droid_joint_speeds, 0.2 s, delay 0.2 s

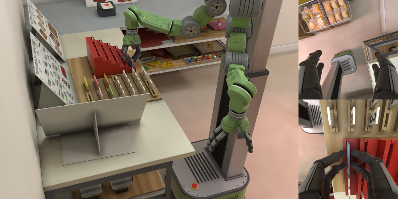R joints 20 -31 60 79 133 133 111, 404 -300 934, 6 3 -100, 100 1 6, 17, tips 19 -16 147, 18 16 147, -18 16 147, -18 -16 147. L joints 62 -33 74 68 126 140 -135, 244 506 971, 0 0 -100, 95 -32 0, 126, tips 18 74 147, 18 -74 147, -18 -74 147, -18 74 147. Torso joints 813. Base. Camera 840 1282 1872, -26 -76 -60, -95 32 2

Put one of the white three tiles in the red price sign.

[-0.41, 0.18, 0.15, -0.21, -0.31, 0.32, 0.15, 0.87, 0.000, 0.000, 0.000, 0.000, 0.000, 0.000, 0.000, 0.000, 0.000, 0.000, 0.000, 0.000, 0.00, 0.00, 0.00, 0.00, 0.00, 0.00, 0.00, 0.00, 0.000, 0.000, 0.000, 0.000, 0.000, 0.000, 0.000, 0.000, 0.000, 0.000, 0.000, 0.000, 0.000, 0.000, 0.000, 0.00]
